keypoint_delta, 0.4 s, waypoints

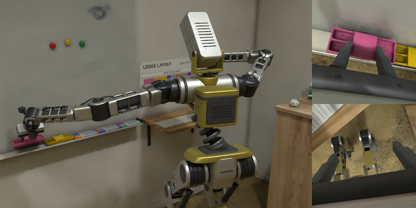R 314 424 1656, 0 100 0, 97 0 24, 110. L -611 544 1331, -42 71 57, 81 0 59, 47. Base. Camera 608, 0 28 96, 100 1 0

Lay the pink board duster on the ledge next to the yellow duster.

R500500500 L496528509493501495508501506 B500500500
